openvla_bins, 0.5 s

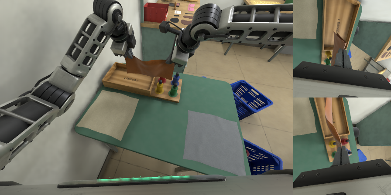R 97 -160 473, -22 10 97, 25 -96 16, 2. L -74 -194 503, 14 19 97, 26 -95 15, 2. Base. Head -2 54. Camera 541, 0 -59 -81

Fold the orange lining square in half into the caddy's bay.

128 128 128 127 128 128 0 128 128 128 128 128 128 2 128 128 128 128 128
